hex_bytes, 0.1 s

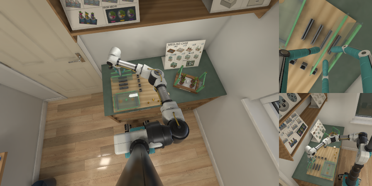R -189 981 588, 0 100 -1, -18 1 98, 32, tips 0 -22 200, 20 11 200, -19 11 199. Base. Camera 1161, 0 93 36, 100 0 0

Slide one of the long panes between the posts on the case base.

8067FF80E800800800D0A800800800800800800800800800800800800
